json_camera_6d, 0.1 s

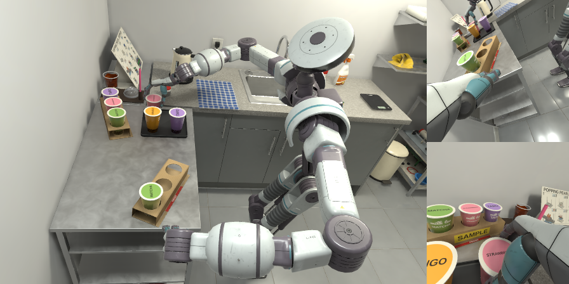R -345 -240 1738, -35 86 36, -88 -44 18, 82, tips 22 7 154, 30 110 155, 6 110 154. L -131 411 1039, -10 84 53, 31 53 -79, 35, tips 73 -128 92, 37 -177 120, 6 -190 126. Base. Camera 1978, 14 -76 -63
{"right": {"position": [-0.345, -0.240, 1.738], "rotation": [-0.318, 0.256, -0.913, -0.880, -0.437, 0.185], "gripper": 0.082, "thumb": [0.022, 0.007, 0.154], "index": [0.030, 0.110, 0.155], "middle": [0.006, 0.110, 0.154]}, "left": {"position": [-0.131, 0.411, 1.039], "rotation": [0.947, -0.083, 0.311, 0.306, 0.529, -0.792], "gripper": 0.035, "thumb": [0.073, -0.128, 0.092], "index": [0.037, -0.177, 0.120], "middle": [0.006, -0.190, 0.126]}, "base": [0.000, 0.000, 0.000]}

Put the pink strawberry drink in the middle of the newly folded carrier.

{"right": {"position": [-0.343, -0.253, 1.727], "rotation": [-0.318, 0.256, -0.913, -0.880, -0.437, 0.184], "gripper": 0.066, "thumb": [0.022, 0.020, 0.154], "index": [0.030, 0.100, 0.155], "middle": [0.006, 0.107, 0.154]}, "left": {"position": [-0.131, 0.411, 1.039], "rotation": [0.947, -0.083, 0.311, 0.306, 0.529, -0.792], "gripper": 0.036, "thumb": [0.072, -0.128, 0.092], "index": [0.037, -0.177, 0.119], "middle": [0.006, -0.190, 0.125]}, "base": [0.000, 0.000, 0.000]}
